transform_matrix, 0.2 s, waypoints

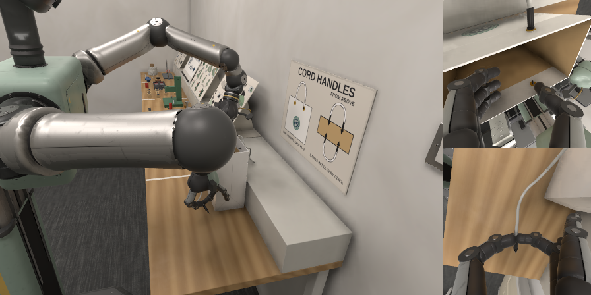R 452 -80 109, 6 17 -98, 91 39 12, 0, tips 0 -10 129, 23 86 142, 0 6 131, -23 78 145. L 555 120 228, -33 -34 -88, -25 -87 43, 57, tips 0 38 145, 23 -36 146, 0 -36 147, -23 -36 146. Base. Camera 299 -759 659, 26 86 -45, 96 -27 4
right matrix: -0.401 0.915 0.055 0.452 0.907 0.387 0.166 -0.080 0.131 0.117 -0.985 0.109; gripper: 0.000; thumb: 0.000 -0.010 0.129; index: 0.023 0.086 0.142; middle: 0.000 0.006 0.131; ring: -0.023 0.078 0.145
left matrix: 0.910 -0.249 -0.332 0.555 -0.362 -0.868 -0.341 0.120 -0.203 0.430 -0.879 0.228; gripper: 0.057; thumb: 0.000 0.038 0.145; index: 0.023 -0.036 0.146; middle: 0.000 -0.036 0.147; ring: -0.023 -0.036 0.146
base: 0.000 0.000 0.000

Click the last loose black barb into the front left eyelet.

right matrix: -0.547 0.832 0.087 0.442 0.814 0.506 0.285 -0.086 0.194 0.227 -0.955 0.165; thumb: 0.000 0.003 0.120; index: 0.023 0.089 0.140; middle: 0.000 -0.014 0.116; ring: -0.023 0.079 0.144
left matrix: 0.910 -0.248 -0.331 0.556 -0.360 -0.869 -0.340 0.143 -0.204 0.429 -0.880 0.223; ring: -0.023 -0.035 0.146
